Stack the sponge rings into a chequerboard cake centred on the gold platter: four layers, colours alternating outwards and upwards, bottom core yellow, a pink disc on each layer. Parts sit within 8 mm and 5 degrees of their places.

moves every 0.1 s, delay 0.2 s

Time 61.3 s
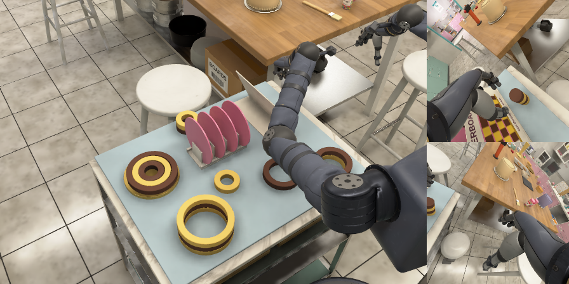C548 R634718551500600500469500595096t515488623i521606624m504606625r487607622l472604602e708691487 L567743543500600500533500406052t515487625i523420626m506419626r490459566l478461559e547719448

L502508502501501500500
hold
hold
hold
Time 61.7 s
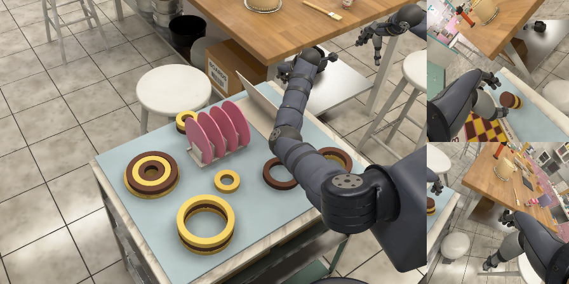C548 R634718551500600500469500595096t515488623i521606624m504606625r487607622l472604602e708691487 L572751546500600500528500404052t515487625i523420626m506419626r490459566l478461559e551720449

L500506499e498501499
L500513498t500494500i500504500m500505500e497504497
L500516498t500493500i500505500m500506500
L500514499i500505500m500506500
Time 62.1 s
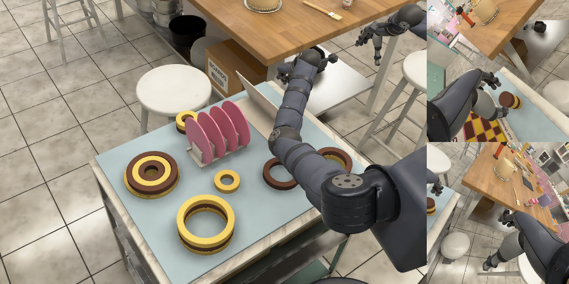C548 R634718551500600500469500595096t515488623i521606624m504606625r487607622l472604602e708691487 L572753546500600500528500404052t515486625i523420626m506419626r490459566l478461559e551721449

L500510500t500495500i500505500m500506500
L500505500t499496500i500506500m500506500
L500502500t500501500i500506500m500506500
Lt500497499i500501499m500502499
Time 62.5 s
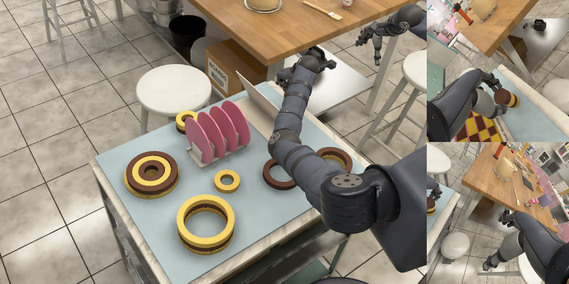C548 R634718551500600500469500595096t515488623i521606624m504606625r487607622l472604602e708691487 L572758546500600500528500404038t515480625i523426626m506427626r490459566l478461559e551723447

Lt501494499i500501500r500500498l501500498
Lt500492499i500501500m500502499r500500497
Li500502500l501500497
L500499500i500503499r500500497
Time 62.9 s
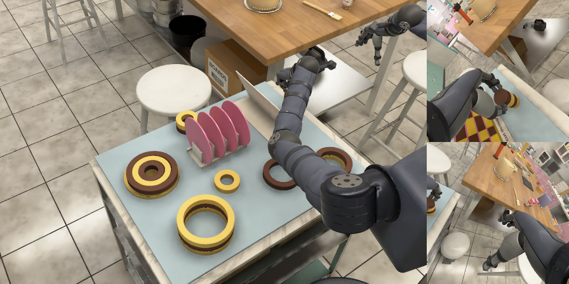C548 R634718551500600500469500595096t515488623i521606624m504606625r487607622l472604602e708691487 L572758546500600500528500404037t515479624i524428626m506428626r490459565l479461558e551723447

L500494499500501500500
L502488496r500499498l500499499
L509490484500503500500
L516498471500505500500
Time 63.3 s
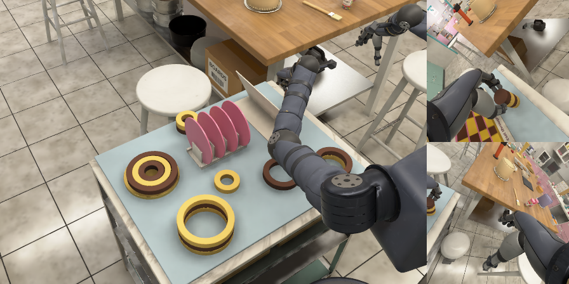C548 R634718551500600500469500595096t515488623i521606624m504606625r487607622l472604602e708691487 L572757546500600500528500404035t515479624i524428625m506429626r490460562l479461556e551723447

L521509463500506500500
L523517461499507500500
L522527464499507500500
L518532470499507500500e493523479
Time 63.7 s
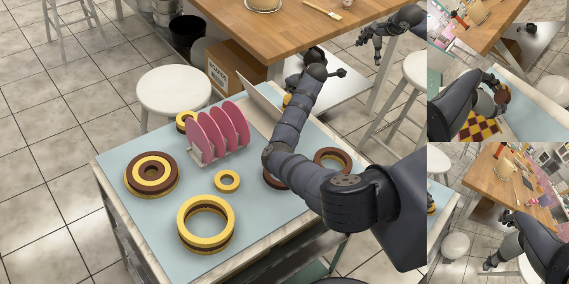C548 R634718551500600500469500595096t515488623i521606624m504606625r487607622l472604602e708691487 L578756535500600501522501402035t515478624i524429625m506429626r490459561l479460555e546730442

L511529481499505500500e494515484
L505521492500503499500
L501512497
hold
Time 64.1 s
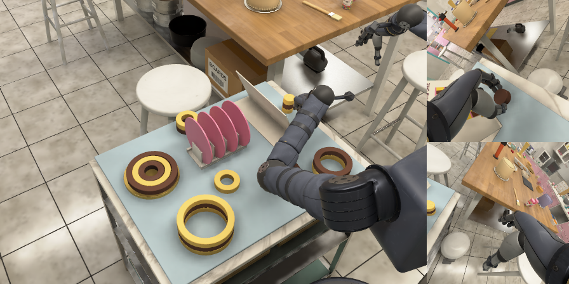C548 R634718551500600500469500595096t515488623i521606624m504606625r487607622l472604602e708691487 L586769522500600500512500401034t515478624i524429625m506429626r490459561l479460555e543739434

Lt501496499l500500499
hold
hold
L500502500
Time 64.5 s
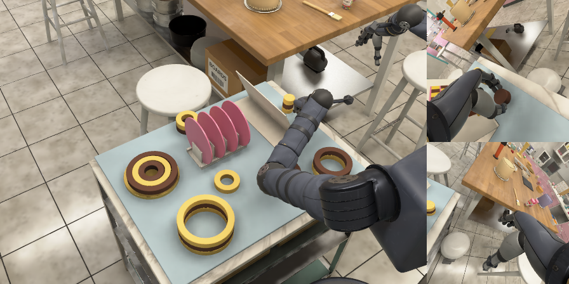C548 R634718551500600500469500595096t515488623i521606624m504606625r487607622l472604602e708691487 L586771522500600500511500401034t515478624i524429625m506429626r490459561l479460555e543741432

L500505499t500497500i500501500m500502499
L500507499t500499500m500501500
L500507499t500501500i500499500m500499500
L500505500t500502500i500498500m500497500
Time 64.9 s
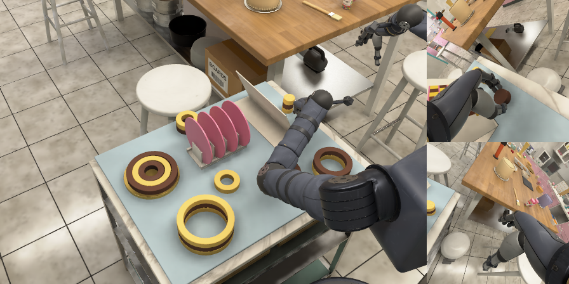C548 R634718551500600500469500595096t515488623i521606624m504606625r487607622l472604602e708691487 L586772522500600500511500401034t516478624i524429625m506429626r490459561l478460555e543741432

L500503500t500503500i500496500m500496500
L500501500t500504500i500495500m500495500
Lt500506500i500494500m500492500r500500502l500500502
Lm500494500r500501503
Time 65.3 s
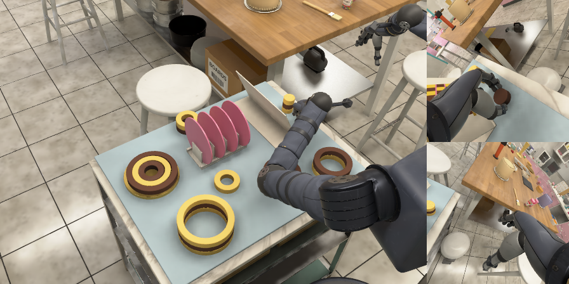C548 R634718551500600500469500595096t515488623i521606624m504606625r487607622l472604602e708691487 L586775522500600500511500401040t516481624i524426625m506426626r490459561l478460555e543742431

Li500497500
L500498500r500501503l500500502
L500491500r500500502
L499481501500501500500r500500502
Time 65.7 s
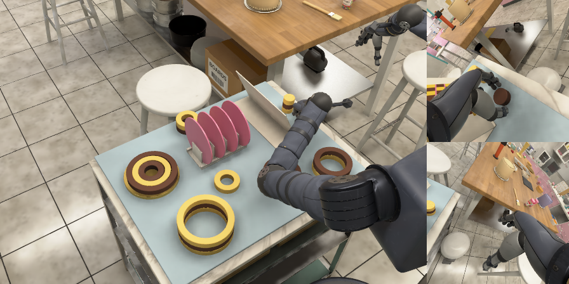C548 R634718551500600500469500595096t515488623i521606624m504606625r487607622l472604602e708691487 L586775522500600500511500401051t515486624i524420625m506419626r490460564l478460557e544742431

L495469509l501500501
L489462519500502500500
L483463530
L479470537l500501501
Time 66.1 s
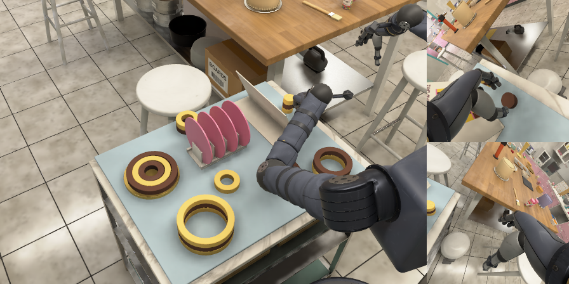C548 R634718551500600500469500595096t515488623i521606624m504606625r487607622l472604602e708691487 L584765524500600500510500401052t516486624i524420625m506419626r490460566l479460558e543739434

L477480539
L478490537500498500500
L484502527
L492510514
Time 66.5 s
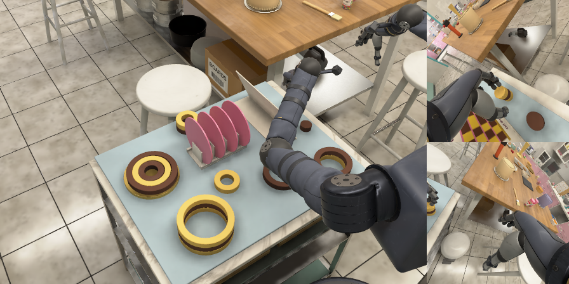C548 R634718551500600500469500595096t515488623i521606624m504606625r487607622l472604602e708691487 L575754540500600499509499400052t516486624i524420625m506419626r490460566l479461559e545727443

L496510505
hold
hold
hold
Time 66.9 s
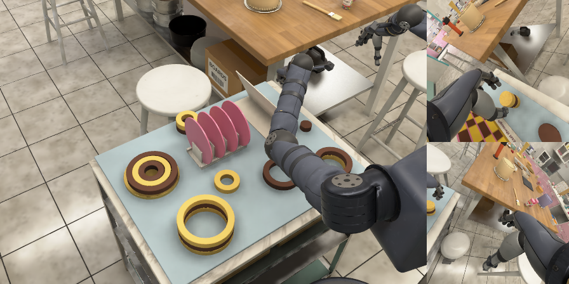C548 R634718551500600500469500595096t515488623i521606624m504606625r487607622l472604602e708691487 L572756546500600499511499401052t516486624i524420625m506419626r490460566l479461559e548723447

L501507500
L501513500t499496500i500504500m500505500
L501516500t499495500i500505500
L500514500i500505500m500506500
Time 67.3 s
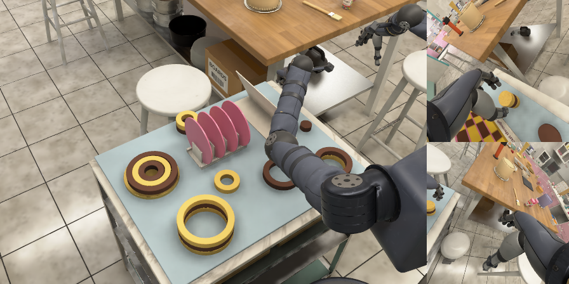C548 R634718551500600500469500595096t515488623i521606624m504606625r487607622l472604602e708691487 L572758546500600500511500401052t516486624i524420625m506419626r490460566l479461559e548723447

L500510500t500496500i500505500m500506500
L500506500t500496500i500505500m500506500
Lt500496500i500505500m500506500
Lt500501500i500505500m500501500
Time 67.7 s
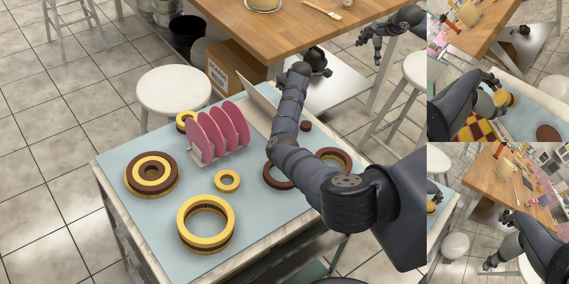C548 R634718551500600500469500595096t515488623i521606624m504606625r487607622l472604602e708691487 L572764546500600500511500401039t515481624i524427625m506427626r490460566l479461559e549725446

Lt500497500i500501500m500502499
Lt501495499r500500497l500500498
L500499500t501493499i499501500m500503499
L499491499r500500497l501500497
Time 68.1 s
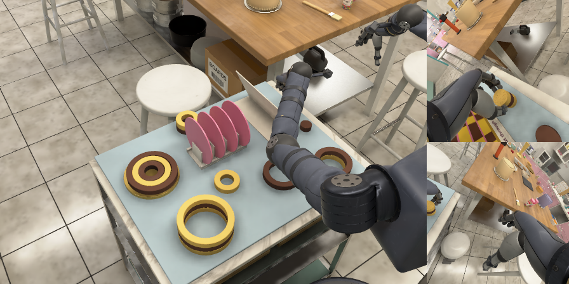C548 R634718551500600500469500595096t515488623i521606624m504606625r487607622l472604602e708691487 L572764546500600500511500401037t515482625i524430626m506429626r490460566l479461559e550725446

L497481498r500499498l501499498e491492501
L491468494i500503499r500499498
L484459489501501500500l500499499
L477457484501502500500
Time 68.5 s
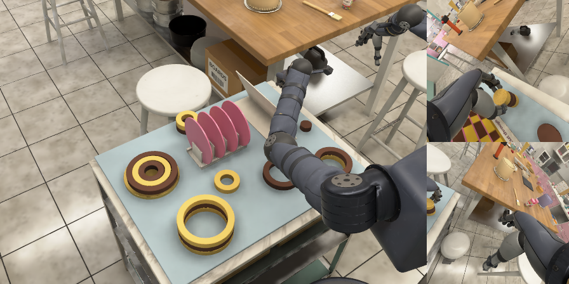C548 R634718551500600500469500595096t515488623i521606624m504606625r487607622l472604602e708691487 L571758545500600500511500401035t515480624i523429626m506429625r490459562l479460556e548724446

L472459481
L468463479500502500500
L465468477
L462473474501501500500
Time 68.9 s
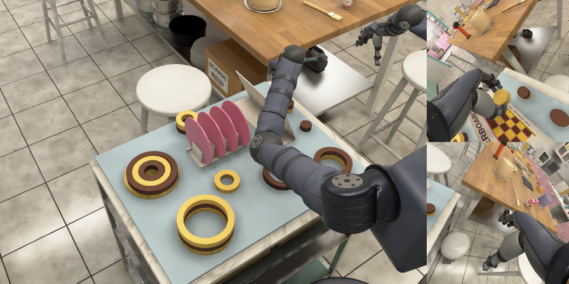C548 R634718551500600500469500595096t515488623i521606624m504606625r487607622l472604602e708691487 L561740538500600502509502400035t515479624i524430625m506430625r490459562l479460555e537721443

L460477473501502500500
L458481472501502500500
L458484471501502500500
L457487471
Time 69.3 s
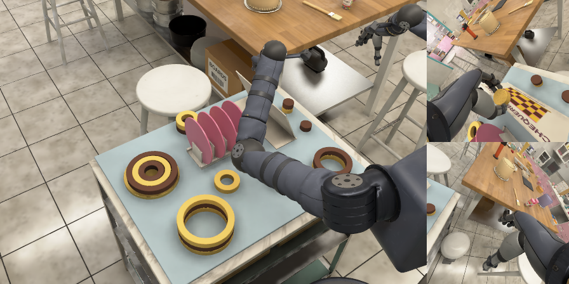C548 R634718551500600500469500595096t515488623i521606624m504606625r487607622l472604602e708691487 L544729528500600504506504400034t515479624i524430625m506430625r490459561l479460555e524720436

L457490471500501500500
L457492470500502500500t499496500i500501500r500500499
L456495470500502500500
L455497470e477496467
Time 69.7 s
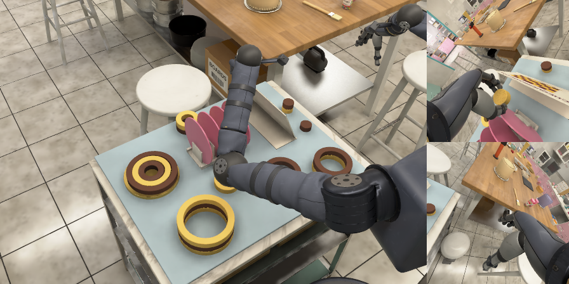C548 R634718551500600500469500595096t515488623i521606624m504606625r487607622l472604602e708691487 L528724517500600505504505400034t515479624i524430625m506430625r490459562l479460555e512719424

L456499471500501500500
L456500471500502500500
L456503471
L456505471499501500500
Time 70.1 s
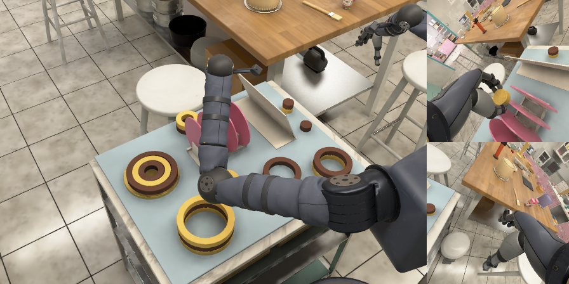C548 R634718551500600500469500595096t515488623i521606624m504606625r487607622l472604602e708691487 L506723502500600505502505400034t514479625i524430625m506430625r490459561l479460555e502718410

L457508471498501500500
L457511471498502500500
L457513471
L458516472499501500500
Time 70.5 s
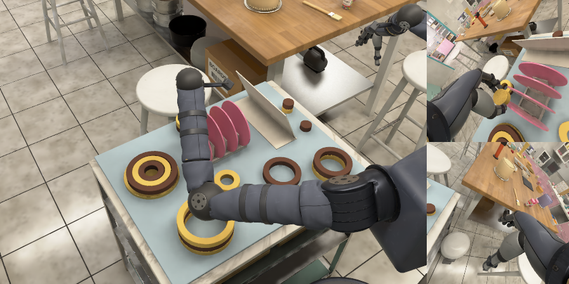C548 R634718551500600500469500595096t515488623i521606624m504606625r487607622l472604602e708691487 L487726490500600504500504400034t514479625i524430625m506430625r490459561l479460555e497717397

L459520473498501500500
L461524475498501500500
L464528476499501500500
L467534478499502500500
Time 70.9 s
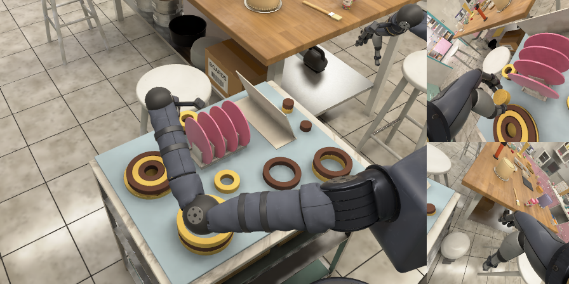C548 R634718551500600500469500595096t515488623i521606624m504606625r487607622l472604602e708691487 L468733478500600502497502400034t514479625i524430625m506430625r490459561l479460555e494716387

L470538480
L476542484499501501500
L481543488499501501500
L489535492
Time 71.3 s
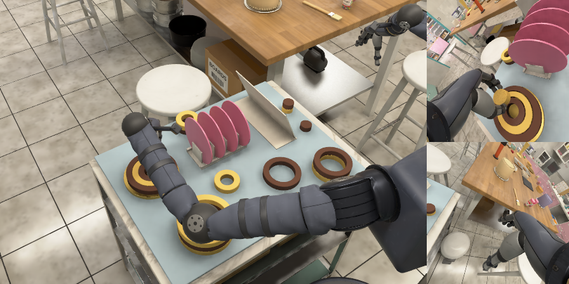C548 R634718551500600500469500595096t515488623i521606624m504606625r487607622l472604602e708691487 L456746470501600501495501400034t514479625i524430625m506430625r490459561l479460555e494717382

L495523496
L498511498
hold
Lt501496499
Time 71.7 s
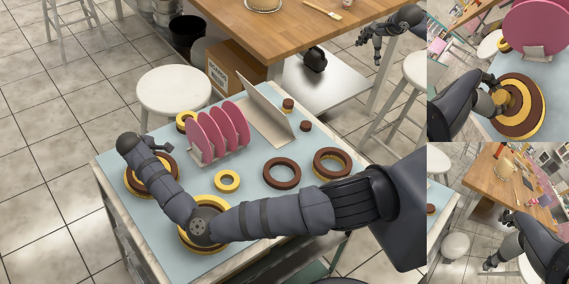C548 R634718551500600500469500595096t515488623i521606624m504606625r487607622l472604602e708691487 L450762466500600500494500400034t514479625i524430625m506430625r490459561l479460555e496721382

L500499500500501500500
hold
hold
L500502500499500496500
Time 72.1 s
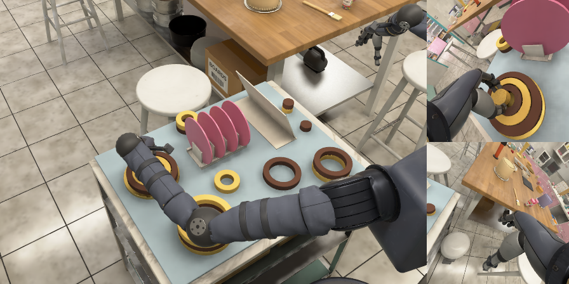C548 R634718551500600500469500595096t515488623i521606624m504606625r487607622l472604602e708691487 L450762466500600500493500400034t515479624i524430625m506430625r490459561l479460555e496722382

L500504500499500492500
L500505501500500490500
L500505501499500490500
L500505501499500494500
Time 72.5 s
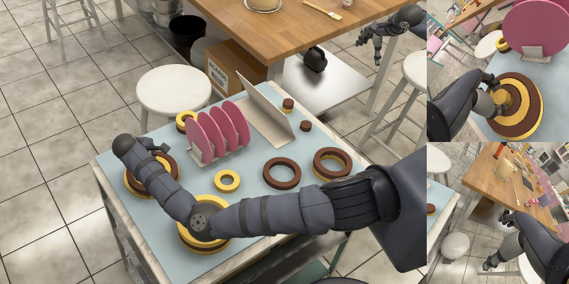C548 R634718551500600500469500595096t515488623i521606624m504606625r487607622l472604602e708691487 L450764466508600499493500400034t515479624i524430625m506430625r490459561l479460555e496721385

L500505500
L499504500500500501500
L497502500500500503500
L499503500500500507500
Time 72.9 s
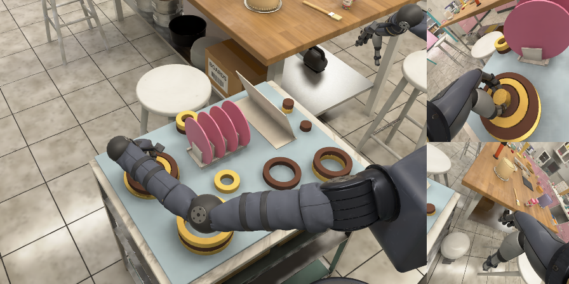C548 R634718551500600500469500595096t515488623i521606624m504606625r487607622l472604602e708691487 L450766466515599498493499400034t515479624i524430625m506430625r490459561l479460555e497720390

L502505500501500510500t500497500m500501500
L504505500501500508500t500499500i500501500
L502503500501500506500t500501500i500499500m500499500
Lt500502500i500498500m500498500
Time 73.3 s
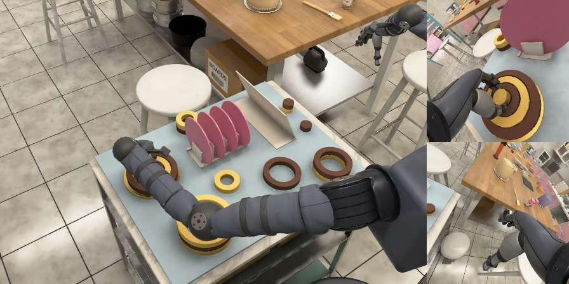C548 R634718551500600500469500595096t515488623i521606624m504606625r487607622l472604602e708691487 L450768466505600499493499400034t515479624i524430625m506430626r490459561l479460555e497722386

Lt500503500i500496500m500496500
Lt500504500i500495500m500495500
L501500500t500506500i500492500m500490500r500500502l500500502
Li500494500m500490500l500501503
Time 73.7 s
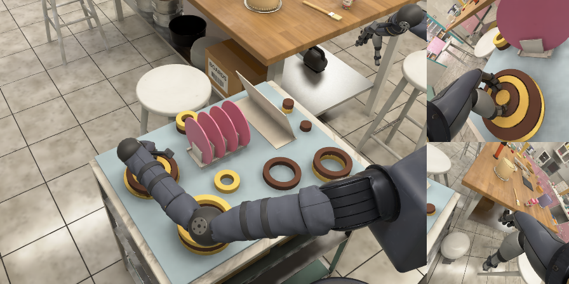C548 R634718551500600500469500595096t515488623i521606624m504606625r487607622l472604602e708691487 L450768466501600500493500400040t515481624i524427625m506427625r490459561l479460555e497724384

Lr500500503
L500498500l500501502
L500491500500502500500m500501500r500500502
L502482501500505501500t500494500i500504500m500504500r500501502l500500501
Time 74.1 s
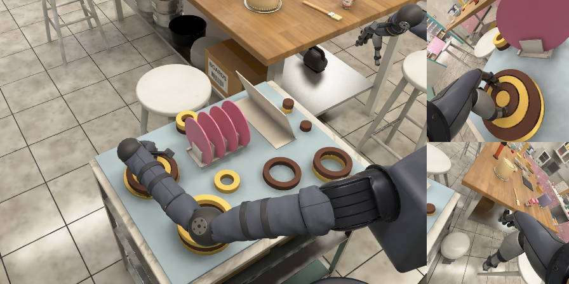C548 R634718551500600500469500595096t515488623i521606624m504606625r487607622l472604602e708691487 L450768466501600500493500400053t515486624i524420625m506417625r490459563l478461558e497724384

L509472503501511503500t500487500i500512500m500512500
L516464505502516504500i500512500m500512500
L522461507502518503500t500489500i500513500m500512500
L526464508502518503500t500497500i500506500m500511500
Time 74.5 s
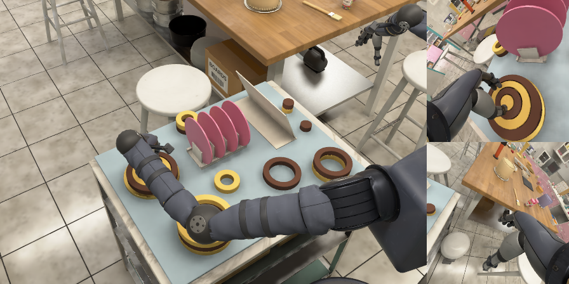C548 R634718551500600500469500595096t515488623i521606624m504606625r487607622l472604602e708691487 L452761467499600500485500401043t515481625i524424626m506422626r491460566l478461559e496721384

L529467509503518503500t500497500i500505500m500505500
L531468510503518503500t500500499i500502500m500501500
L532469511502519504500t501495499i499504499m500501499r500499499l501500499
L533471512502519504500t500497500i500501500m500502500r499500500l501500500e499492512
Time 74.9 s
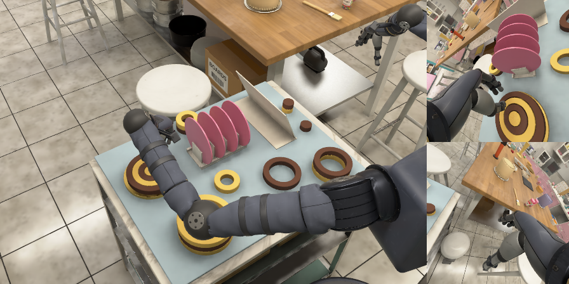C548 R634718551500600500469500595096t515488623i521606624m504606625r487607622l472604602e708691487 L464744471493600506456503410021t515472625i524437626m506436626r491460566l478461559e495718385

L534473512502518503500t500498500i500502500m500502500
L535476512502518503500t500498500i500501500m500502500r500500498l500500499
L536483512502518503500t500499500i500499500m500501500r500500501l500500501
L534490512502517503500l500500501
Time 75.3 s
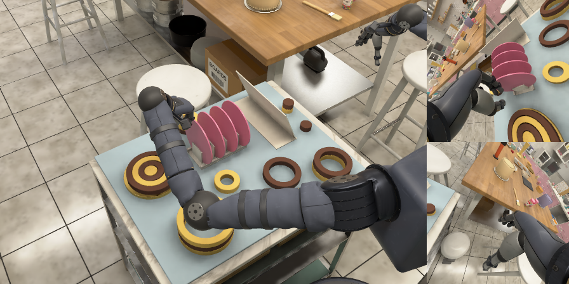C548 R634718551500600500469500595096t515488623i521606624m504606625r487607622l472604602e708691487 L478731476490599512433502426016t515469624i524439625m506437625r490460566l479461559e494715389

L525502509502513502500
L513510505501509501500t500501500
L504510501500505500500
hold
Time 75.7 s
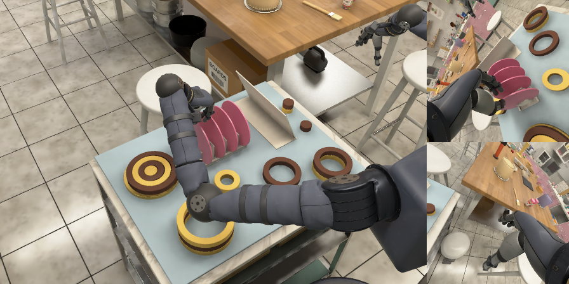C548 R634718551500600500469500595096t515488623i521606624m504606625r487607622l472604602e708691487 L491729481489598517418500443015t515468624i524438625m506438625r490460566l479461560e496716395

hold
hold
L500508502
L499517504t500497500i500505500m500504500
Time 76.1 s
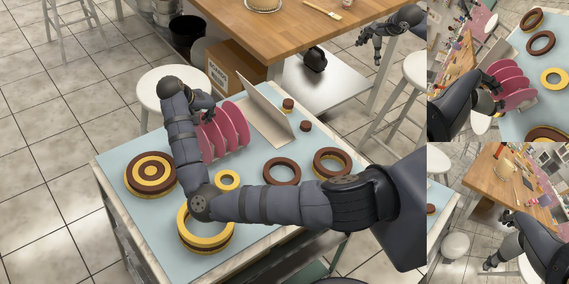C548 R634718551500600500469500595096t515488623i521606624m504606625r487607622l472604602e708691487 L491731481489598517416500446016t515469624i524438625m506438625r490460566l479461560e496717396

L498520505t500496500m500505500
L498518504t500496500i500506500m500505500
L499513502t500496500i500506500m500505500
L500508501t500496500i500506500m500505500
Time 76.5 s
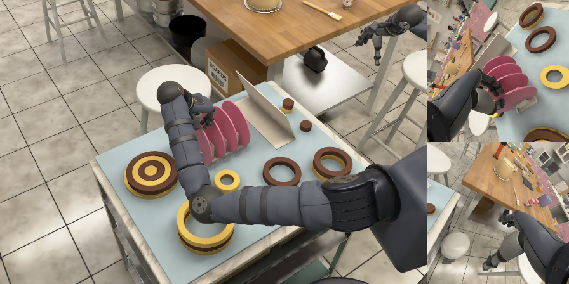C548 R634718551500600500469500595096t515488623i521606624m504606625r487607622l472604602e708691487 L491736482489598517416500446011t515467624i524441626m506441626r490460566l479461560e497719396

Li500506500m500505500
Li500503499m500504499
Lt500495498i499503498m500502498r500500499l500500499
Lt501489496i498505497m500503497r500500497l500500497
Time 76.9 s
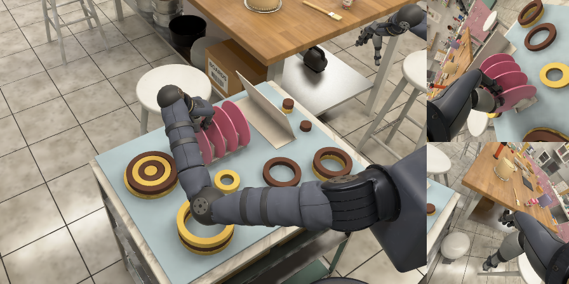C548 R634718551500600500469500595096t515488623i521606624m504606625r487607622l472604602e708691487 L491740483489598517416500446002t515464624i524447626m506447626r490460566l479461560e498720396

L499499500t502484494i498504497m500504497l501500497
L500491500r500500497
L500481500t502485495i498507497m500505498r500500497l501499497
L500468499
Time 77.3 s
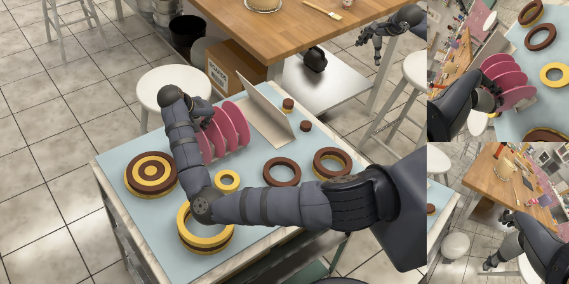C548 R634718551500600500469500595096t515488623i521606624m504606625r487607622l472604602e708691487 L491740483489598517416500446000t515462624i523448626m506448624r490460564l479461557e498720396

L499460499501499500500t501487496m499506498r500500497
L495465496503496498500r500499497l500500498
L488478492506492495500
L481490489508490492500t502486495r500499497l500500498
